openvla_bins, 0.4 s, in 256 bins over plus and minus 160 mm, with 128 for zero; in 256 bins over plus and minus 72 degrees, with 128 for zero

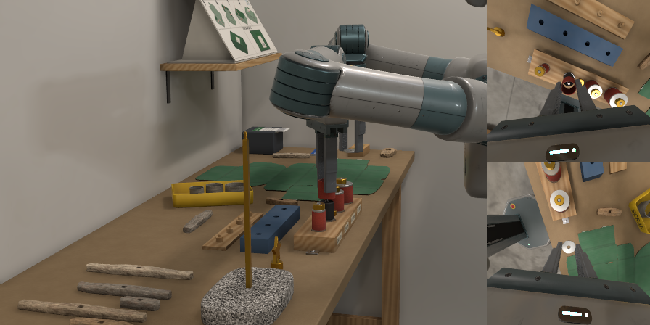R 262 -39 1982, 2 98 19, -77 -11 63, 33. L 176 47 1726, 3 98 19, -24 -18 95, 34. Base. Camera 1290, -2 -98 -19

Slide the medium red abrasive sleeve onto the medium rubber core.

128 128 128 128 128 128 0 128 130 132 116 129 125 65 128 128 128
